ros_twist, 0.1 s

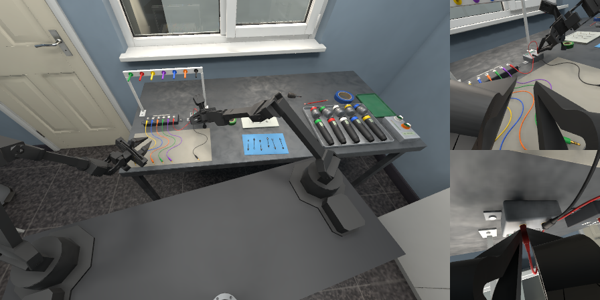R 630 -96 795, 76 20 -62, -26 97 0, 7. L 456 167 871, 69 -69 -24, -71 -57 -40, 22. Camera -136 -21 1497, 57 -17 -81, -29 -96 0

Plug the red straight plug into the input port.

right_twist: {linear: {x: 0.000, y: -0.002, z: 0.004}, angular: {x: -0.03, y: -0.02, z: 0.02}}
right_gripper: {position: 0.019}
left_twist: {linear: {x: 0.000, y: 0.000, z: 0.000}, angular: {x: 0.00, y: 0.00, z: 0.00}}
left_gripper: {position: 0.022}
